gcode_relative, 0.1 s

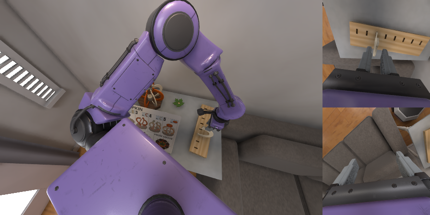R 262 -559 520, 0 0 -100, 0 100 0, 94. L 422 -26 206, 0 0 -100, 96 29 0, 25. Base. Head 40 60. Camera 101 43 761, 38 32 -87, 64 -77 0

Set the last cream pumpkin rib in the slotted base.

T2 G91 G1 X0.1 Y0.0 Z-4.1
